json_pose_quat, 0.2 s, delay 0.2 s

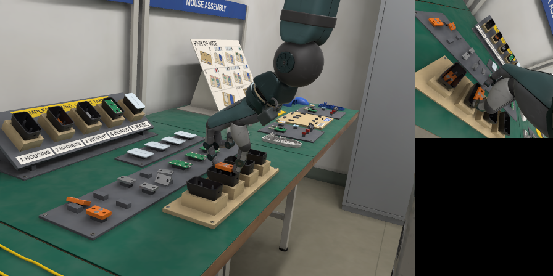R -68 -447 67, -19 -2 -98, -6 -100 3, 17, tips 16 24 124, 16 69 125, 6 45 64. Base. Camera 562 -167 310, -86 -44 -28, -48 88 8
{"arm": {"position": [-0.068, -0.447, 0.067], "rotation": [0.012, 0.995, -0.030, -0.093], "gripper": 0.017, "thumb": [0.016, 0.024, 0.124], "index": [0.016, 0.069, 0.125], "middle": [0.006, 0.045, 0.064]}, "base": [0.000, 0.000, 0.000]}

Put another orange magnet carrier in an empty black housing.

{"arm": {"position": [-0.068, -0.446, 0.067], "rotation": [0.019, 0.995, -0.022, -0.100], "gripper": 0.002, "thumb": [0.016, 0.028, 0.124], "index": [0.016, 0.065, 0.125]}}
